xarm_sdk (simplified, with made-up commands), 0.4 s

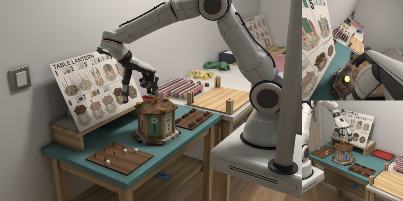R 609 47 197, -1 0 -100, -17 -99 0, 124, tips 22 -5 176, 34 138 178, 8 142 178, -14 57 94, -30 56 84. Base. Camera -338 1160 720, 58 -73 -35, -79 -61 -3
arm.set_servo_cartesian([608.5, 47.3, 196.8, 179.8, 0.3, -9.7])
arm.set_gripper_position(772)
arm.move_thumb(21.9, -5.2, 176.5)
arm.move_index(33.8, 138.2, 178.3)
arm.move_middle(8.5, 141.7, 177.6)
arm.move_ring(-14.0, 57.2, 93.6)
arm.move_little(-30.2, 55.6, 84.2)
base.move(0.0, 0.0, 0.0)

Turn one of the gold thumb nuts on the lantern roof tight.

arm.set_servo_cartesian([608.5, 48.3, 195.3, 179.2, 0.2, -9.0])
arm.set_gripper_position(540)
arm.move_thumb(21.2, 16.6, 176.6)
arm.move_index(33.8, 120.6, 178.4)
arm.move_middle(8.9, 121.3, 177.9)
arm.move_ring(-14.1, 57.6, 93.6)
arm.move_little(-29.8, 55.7, 84.2)
